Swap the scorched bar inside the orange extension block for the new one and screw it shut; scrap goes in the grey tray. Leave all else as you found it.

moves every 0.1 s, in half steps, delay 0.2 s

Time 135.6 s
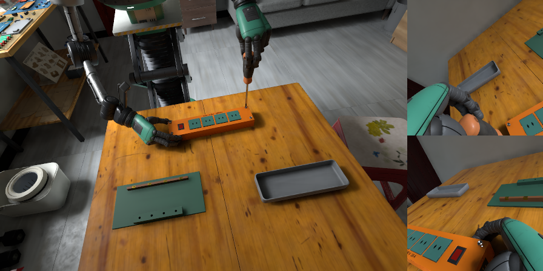C551 R461635366577555533540500408068t515506625i523590626m507589625r490543556l478542551e367598442 L523585384504600497491503600024t514473624i523435625m506433626r490457556l479462554e560532486

L506498500497590503500
L506498500499592504500
L504496500500594504500
L505496498500600504500
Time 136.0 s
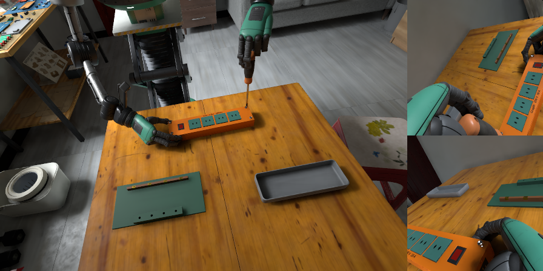C551 R461635366577555533540500408068t516506625i523590626m507588625r490543556l478542551e367598442 L523586385501600495559503580024t514473624i523435625m506433626r490457556l479462554e560532486

L505496498500610504500
L503496497500616504500
L501496496501616503500
L501498496502616501500
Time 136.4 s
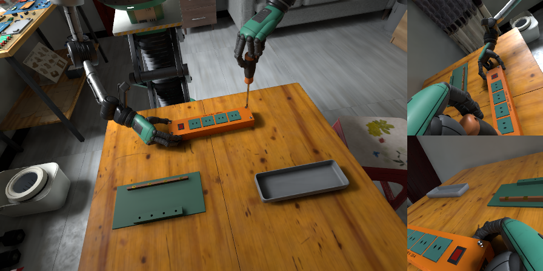C551 R461635366577555533540500408068t516506625i523590626m507588625r490543556l478542551e367598442 L524585385497600496596504528024t514473624i523435625m506433626r490457556l479462554e561526469

L502498494502618501500e468480380
L500498494502616501500
L500496494502612501500e457482401
L500496496502602501500
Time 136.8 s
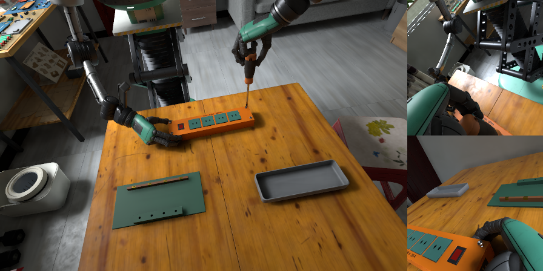C551 R461635366577555533540500408068t516506625i523590626m507588625r490543556l478542551e367599442 L525586384495600499586504449024t514473624i523435625m506433626r490457556l479462554e555523446

L499496497503588499500e465484441
L496498499503570499500
L497496497503552499500
L498498499503532499500
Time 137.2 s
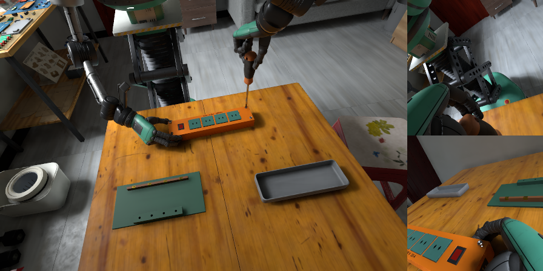C551 R461635366577555533540500408068t516506625i523590626m507588625r490543556l478542551e367599442 L525585384496600503535504407024t514473624i523435625m506433626r490457556l479462554e549520434

Rt502530496 L500498500501516498500
hold
L499498502500500500500
hold
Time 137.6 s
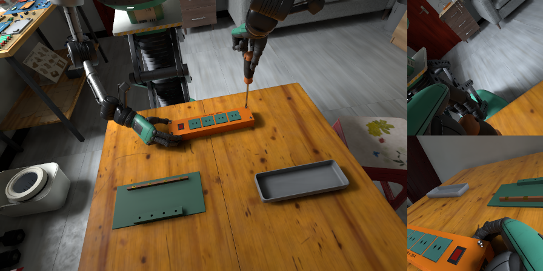C551 R461635366577555533540500408068t515506624i523590626m507588625r490543556l478542551e367599442 L525585383497600504515505401024t514473624i523435625m506433626r490457556l479462554e547520432

hold
L502500501499500502500
L502502501
L500506500
L500508500
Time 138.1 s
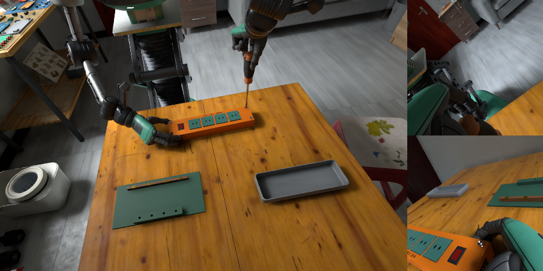C551 R461635366577555533540500408068t515506624i523590626m507589625r490543556l478542551e367599442 L525586383496600504516505401024t514473624i523435625m506433626r490457556l479462554e548520433

L500508500
L500506500
L500504500
hold
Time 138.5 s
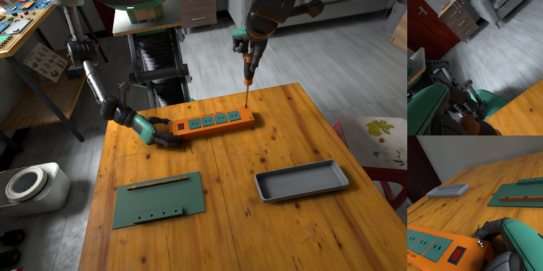C551 R461635366577555533540500408068t515507624i523590626m507589625r490543556l478542551e367599442 L525587383496600504516505401024t514473624i523435625m506433626r490457556l479462554e547521432

hold
L500504500500492500500
L501504503500480500500
L501504503500464500500e509498514
L501504503500450500500
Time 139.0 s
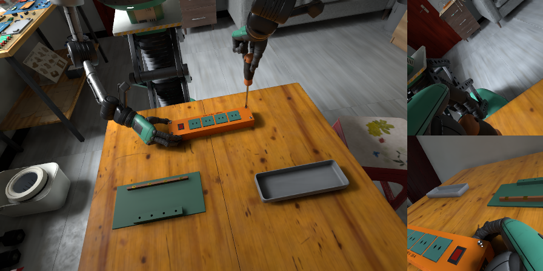C551 R461635366577555533540500408068t515507624i523590626m507589625r490543556l478542551e367599442 L525587383496600504521505402024t514473624i523435625m506433626r490457556l479462554e548521433

L501504503500434500500
L502504505500420500500
L502504507501406498500e535506570
L499504508501394498500
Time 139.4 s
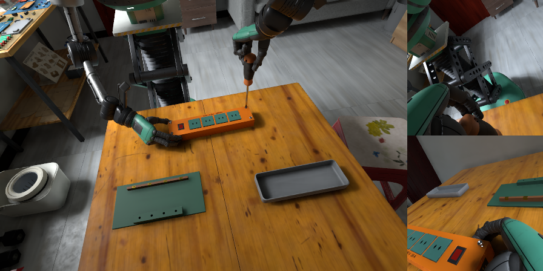C551 R461635366577555533540500408068t515507624i523590626m507589625r490543556l478542551e367599442 L525587384495600501566505425024t514473624i523435625m506433626r490457556l479462554e552522439

L498504506500388500500
L498504506500388500500
L498504506500388500500
L496504505500388500500
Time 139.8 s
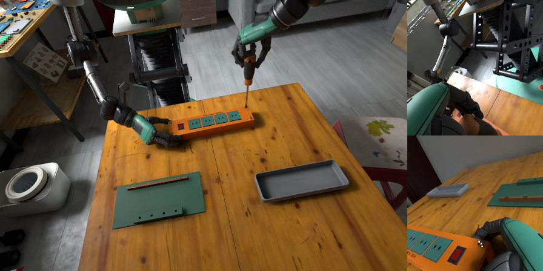C551 R461635366577555533540500408068t515507624i523590626m507589625r490543556l478542551e367599442 L525587385496600498598504483024t514473624i523435625m506433626r490457556l479462554e559524458

L494504504498388499500
L495504502498390499500
L495504502499396502500e490526584
L496504500500404500500
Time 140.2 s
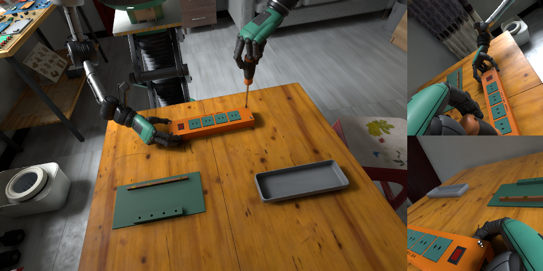C551 R461635366577555533540500408068t515507624i523590626m507589625r490543556l478542551e367599442 L524587385499600496583503556024t514473624i523435625m506433626r490457556l479462554e561529480

L494506500500410500500
L494506498500412500500e493510523
L494506498500410500500
L497506497501406498500
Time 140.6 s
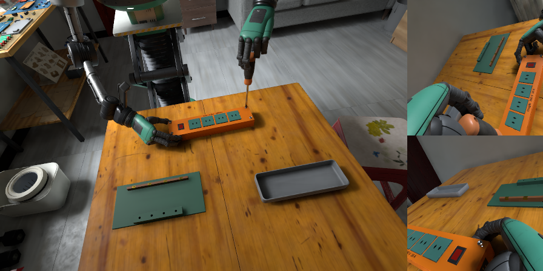C551 R461635366577555533540500408068t515507624i523590626m507589625r490543556l478542551e367599442 L523587385501600496532504595024t514473624i523435625m506433626r490457556l479462554e559532489

L497504497501404498500
L500504496499398497500
L500504494499392497500e507466384
L500504494501388498500
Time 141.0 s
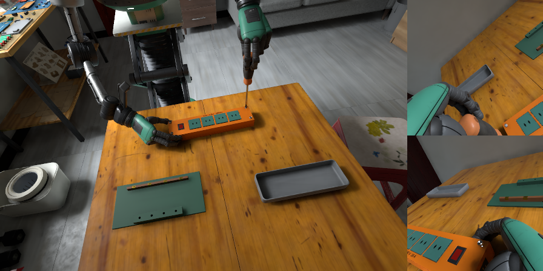C551 R461635366577555533540500408068t515507624i523590626m507589625r490543556l478542551e367599442 L523587384504600497458504591024t514473624i523435625m506433626r490457556l479462554e561530480

L502504494501388496500
L502504494503388497500e467468360
Ri500484499m499483497 L502504494503388497500
L503504497501396496500
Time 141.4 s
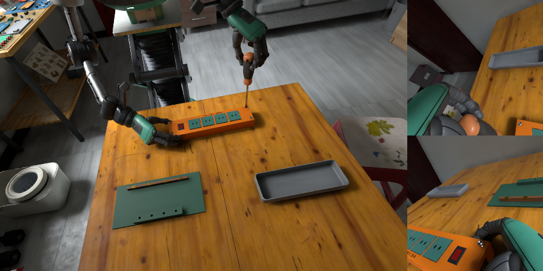C551 R461635366577555533540500408068t515507624i523590626m507589625r490543556l478542551e367599442 L523587383504600500410504544024t514473624i523435625m506433626r490457556l479462554e558523453

L503504499501410496500e465494426
L503504499503428499500
L503504499503446499500
L502498501500468500500
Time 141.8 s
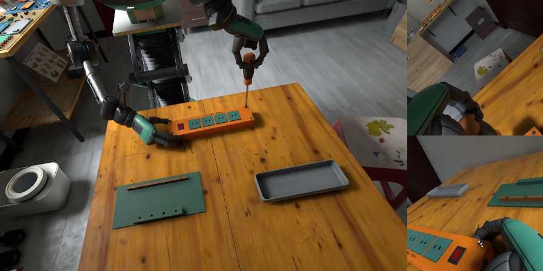C551 R461635366577555533540500408068t515506624i524590625m506588625r490543556l478542551e367599442 L523587382504600504403504478024t514473624i523435625m506433626r490457556l479462554e551521438

L499490502500490500500
L499486502500508500500
L499490502500522500500e504488510
L497496501500542500500e511486522
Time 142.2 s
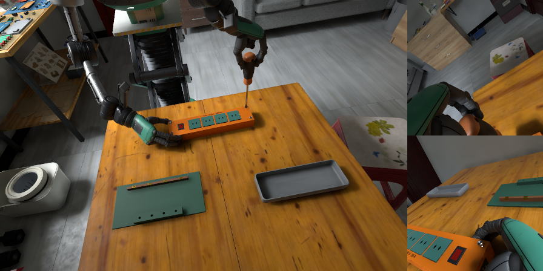C551 R461635366577555533540500408068t515506624i524590625m506588625r490543556l478542551e367599442 L524585382503600504404504473024t514473624i523435625m506433626r490457556l479462554e550522436

L497498501500566500500
L497498503500588500500
L496500505499604502500
L497500507499614502500
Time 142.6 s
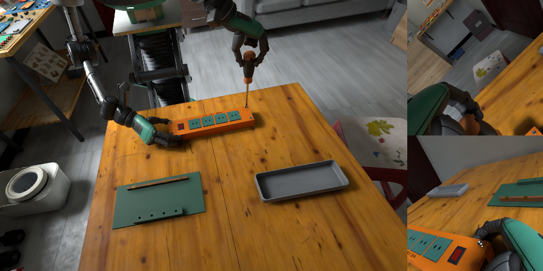C551 R461635366577555533540500408068t515506624i524590625m506588625r490543556l478542551e367599441 L523585382505600502401505514024t514473624i523435625m506433626r490457556l479462554e554520444

L497498507499616502500
L499498508499618502500
L499500508499618502500
L502498507497612503500
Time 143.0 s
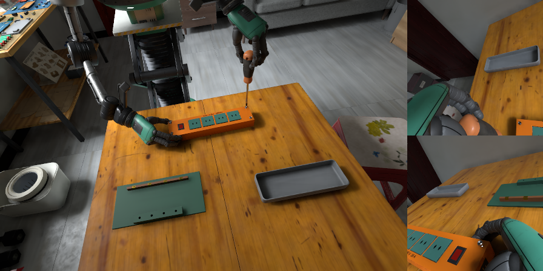C551 R461635366577555533540500408068t515506624i524590625m506588625r490543556l478542551e367599441 L523585384505600499450503587024t514473624i523435625m506433626r490457556l479462554e561526469

L502498505497602503500e488530590
L505498504497594503500
L504498501499592504500
L506498502499590504500
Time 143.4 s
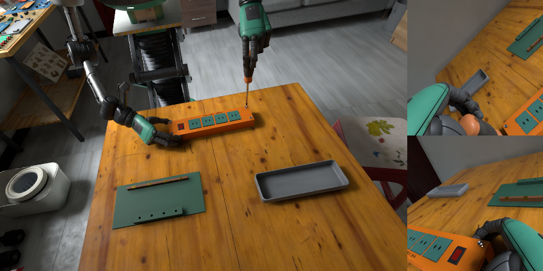C551 R461635366577555533540500408068t515506624i524590625m506588625r490543556l478542551e367599441 L523585385504600496511503599024t514473624i523435625m506433626r490457556l479462554e559532488

L506496500499590504500
L506498500499594504500
L505496498500600504500
L505496498500606504500
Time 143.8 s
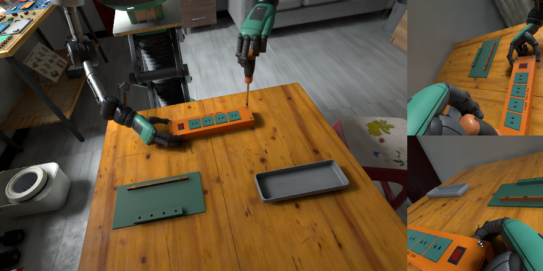C551 R461635366577555533540500408068t515506624i524590625m506588625r490543556l478542551e367599441 L524585385501600495569503573024t514473624i523435625m506433626r490457556l479462554e560531485

L505496498501612503500e503468394
L503498497501616503500
L504496495501618503500
L502496494501618503500e470474374
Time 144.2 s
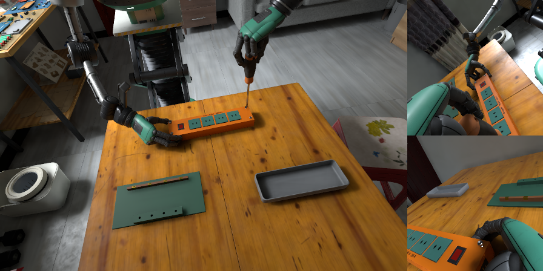C551 R461635366577555533540500408068t515506624i524590625m506588625r490543556l478542551e367599441 L525585385497600496600504504024t514473624i523435625m506433626r490457556l479462554e560525465

L500496494502618501500
L500496494502614501500e458482399
L500498496502606501500
L500498496503592499500
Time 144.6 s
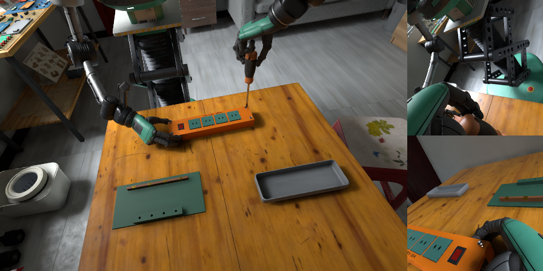C551 R461635366577555533540500408068t515506624i524590625m506588625r490543556l478542551e367599442 L525585384494600500571504430024t514473624i523435625m506433626r490457556l479462554e554521443

L497498497503576499500e471488454
L497498497501556498500
L499498497501538498500
L500498500501520498500
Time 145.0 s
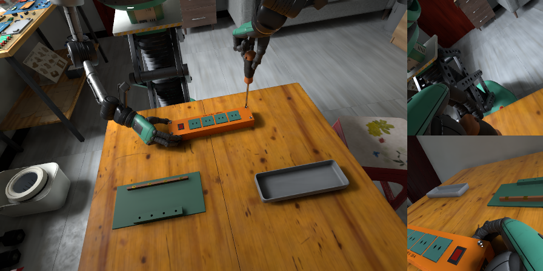C551 R461635366577555533540500408068t515506624i524590625m506588625r490543556l478542551e367598442 L525585383496600503524504403024t514473624i523435625m506433626r490457556l479462554e548519434

hold
hold
hold
hold
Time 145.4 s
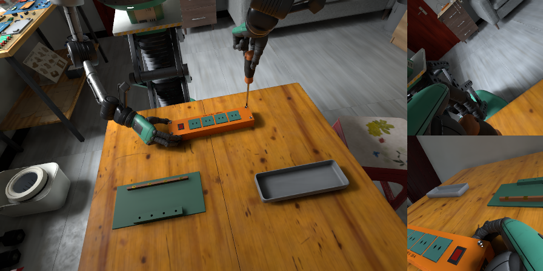C551 R461635366577555533540500408068t515506624i524590625m506588625r490543556l478542551e367598441 L525585383497600504515504401024t514473624i523435625m506433626r490457556l479462554e547519433

L498502499502500501500
L498504499
L500506500
L500506500499500502500
L500508500
L499508502
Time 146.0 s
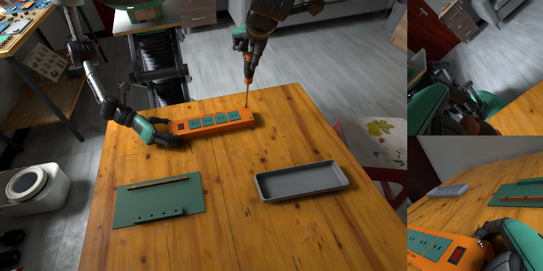C551 R461635366577555533540500408068t515506624i524590625m506588625r490543556l478542551e367598441 L525586383496600505515505401024t514473624i523435625m506433626r490457556l479462554e547520432

hold
hold
hold
L500504500500492500500
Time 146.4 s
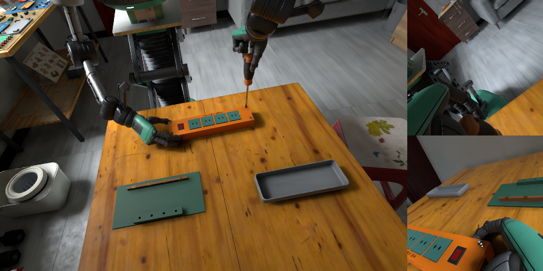C551 R461635366577555533540500408068t515506624i524590625m506588625r490543556l478542551e367598441 L525587383496600505515505401024t514473624i523435625m506433626r490457556l479462554e547520432

L502504501500480500500
L501504503501464498500
L503504503501450498500
L502504505500434500500e522504532
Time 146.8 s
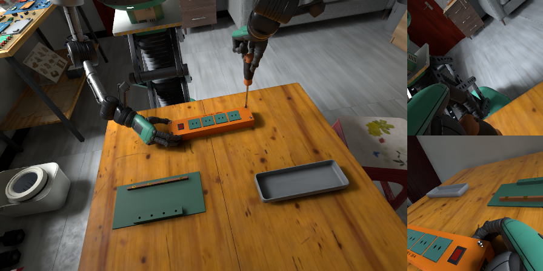C551 R461635366577555533540500408068t515506624i524590625m506588625r490543556l478542551e367598441 L525587383495600504528505404024t514473624i523435625m506433626r490457556l479462554e548521434

L502504505500420500500
L502504507500406500500
L499504508500394500500e540510589
L499504508500388500500e539510604
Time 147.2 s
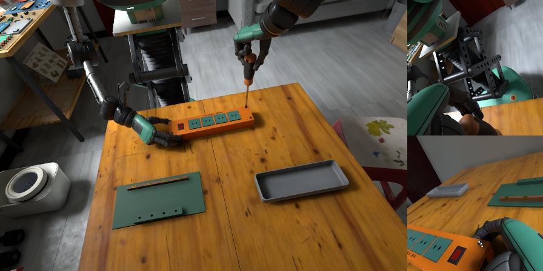C551 R461635366577555533540500408068t515506624i524590625m506588625r490543556l478542551e367599441 L525587384494600501572505431024t514473624i523435625m506433626r490457556l479462554e554522443

L497504507500388500500e532518609
L497504507500388500500e524526617
L495506507500388500500
L494506504500388500500
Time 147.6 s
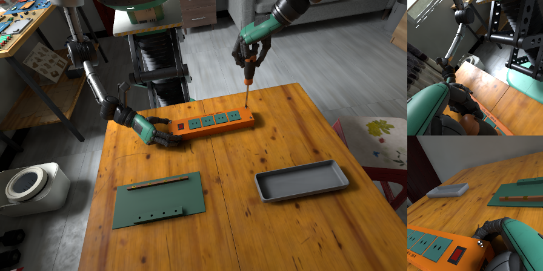C551 R461635366577555533540500408068t515506624i524590625m506588625r490543556l478542551e367599441 L525587385496600497600504502024t514473624i523435625m506433626r490457556l479462554e560525464

L494504504500390500500
L495504502500396500500
L493506502498404499500e488524564
L494506500498410499500
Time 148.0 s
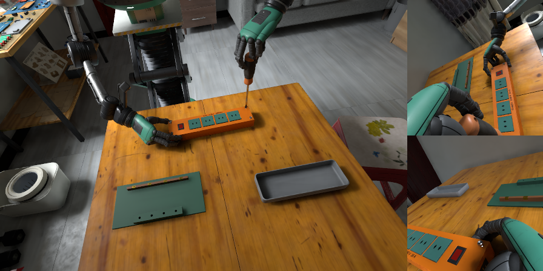C551 R461635366577555533540500408068t515506624i524590625m506588625r490543556l478542551e367599441 L524587385499600495571504570024t514473624i523435625m506433626r490457556l479462554e560530484

L494506500500414500500
L494506500500414500500
L494506498501410498500
L497506497501406498500
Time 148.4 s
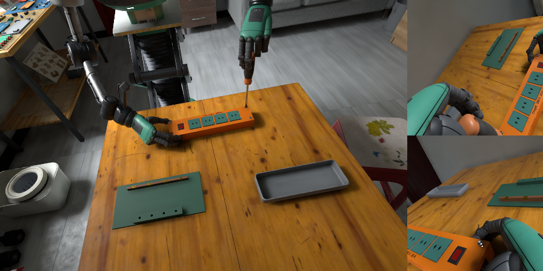C551 R461635366577555533540500408068t515506624i524590625m506588625r490543556l478542551e367599441 L523587385503600495511505599024t514473624i523435625m506433626r490457556l479462554e559532489

L498506495501400498500
L498506493501392498500
L498506493501388498500e498460359
L500504494501388496500
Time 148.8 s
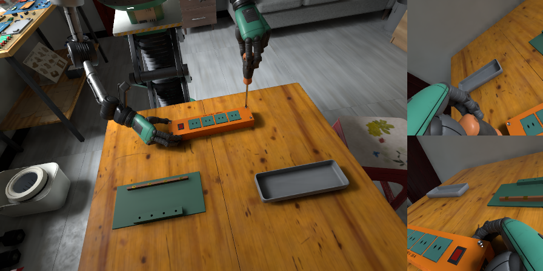C551 R461635366577555533540500408068t515506624i524590625m506588625r490543556l478542551e367599442 L522587384504600497451504587024t514473624i523435625m506433626r490457556l479462554e561529475

L504504495501388496500
L502506494501388496500
L503504497501396496500e459490398
L503504497503408497500
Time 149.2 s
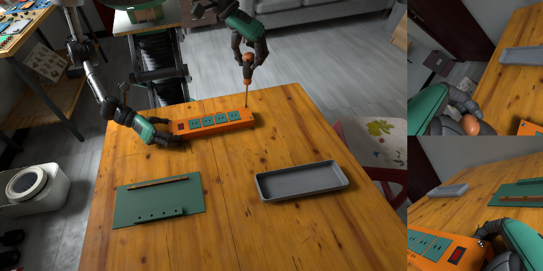C551 R461635366577555533540500408068t515506624i524590625m506588625r490543556l478542551e367599442 L523587383505600501402505519024t514473624i523435625m506433626r490457556l479462554e556523448

L503504499503426499500e470488445
L503504499503444499500e475480460
L502498501501466498500
L502490501e492478493
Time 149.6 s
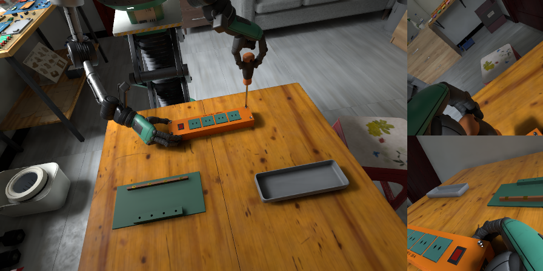C551 R461635366577555533540500408068t515506624i524590625m506588625r490543556l478542551e367599441 L523587382504600504404505472024t514473624i523435625m506433626r490457556l479462554e550520436

L499488502500506500500
L498488499500520500500
L497496501502540501500
L497498503500564500500
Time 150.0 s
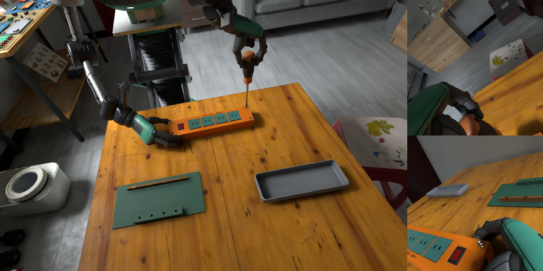C551 R461635366577555533540500408068t515506624i524590625m506588625r490543556l478542551e367599441 L523585382505600504403505475024t514473624i523435625m506433626r490457556l479462554e549517436

L498500506499586502500
Ri498484500m500484497 L497500507499604502500
L497500507499612502500
L497498507499616502500
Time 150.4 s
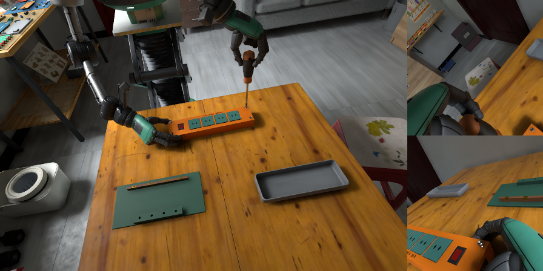C551 R461635366577555533540500408068t515506624i523590625m506588625r490543556l478542551e367599441 L523585383506600502405505531024t514473624i523435625m506433626r490457556l479462554e555519448

L499498508499618502500
L499498508497618503500
L502498507497612503500
L504498506499602504500
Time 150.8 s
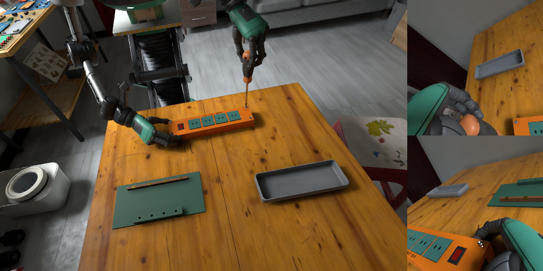C551 R461635366577555533540500408068t515506624i523590625m506588625r490543556l478542551e367599441 L522585384505600497467504594024t514473624i523435625m506433626r490457556l479462554e561528476

L505498504499596504500
L506498502497592503500
L506498500497590503500
L508498501499590504500
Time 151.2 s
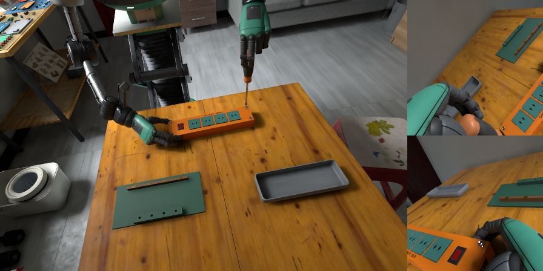C551 R461635366577555533540500408068t515506624i523590625m506588625r490543556l478542551e367599441 L523585385503600495526504597024t514473624i523435625m506433626r490457556l479462554e559533489

L506498500500594504500
L505496498500598504500
L505496498500606504500
L506496496500612504500
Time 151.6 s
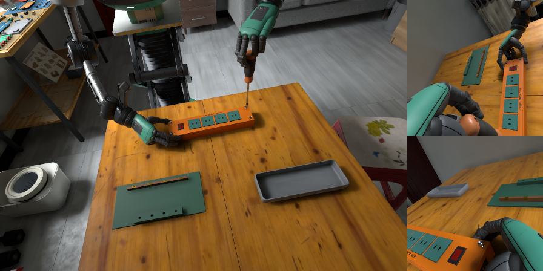C551 R461635366577555533540500408068t515506624i523590625m506588625r490543556l478542551e367599442 L524585385498600495585504553024t514473624i523435625m506433626r490457556l479462554e560530482

L504498495501616503500e494464379
L502498494501618503500
L503496493501618503500
L500496494502618501500e463478386
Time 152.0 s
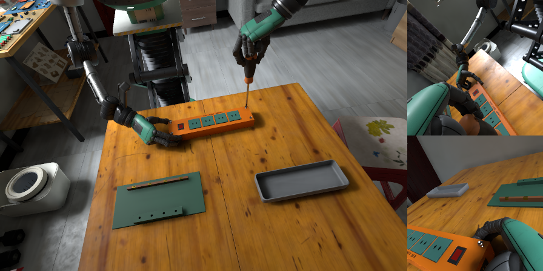C551 R461635366577555533540500408068t515506624i523590625m506588625r490543556l478542551e367599442 L525585385494600497597505475024t514473624i523435625m506433626r490457556l479462554e559524460

L500496494502614501500
L498496493502608501500e456484409
L498498495502594501500
L498496495501578498500
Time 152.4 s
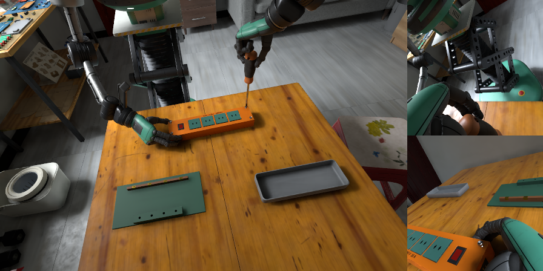C551 R461635366577555533540500408068t515506624i523590625m506588625r490543556l478542551e367599442 L525585384494600502551505414024t514473624i523435625m506433626r490457556l479462554e552521440

L497498497501558498500
L497498497503540499500
L498498499503520499500
hold
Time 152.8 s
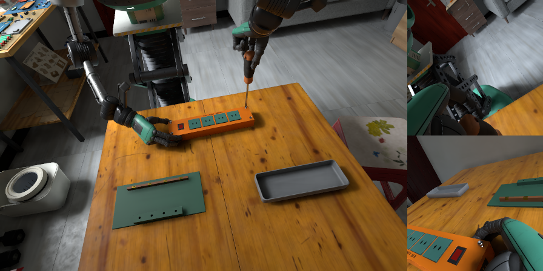C551 R461635366577555533540500408068t515506624i523590625m506588625r490543556l478542551e367599441 L525585383496600504518505402024t514473624i523435625m506433626r490457556l479462554e548520433

L500498500500502500500
hold
hold
L499504502
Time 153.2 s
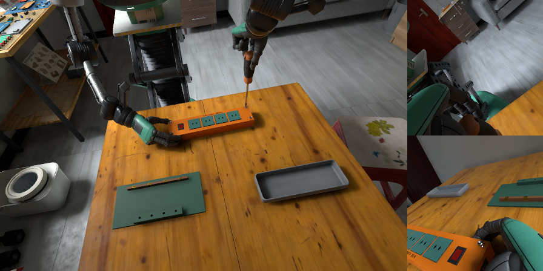C551 R461635366577555533540500408068t515506624i523590625m506588625r490543556l478542551e367599441 L525585383496600505514505401024t514473624i523435625m506433626r490457556l479462554e547520432

L501508503e499494502
L501512503
L500508500498500499500
L500506500
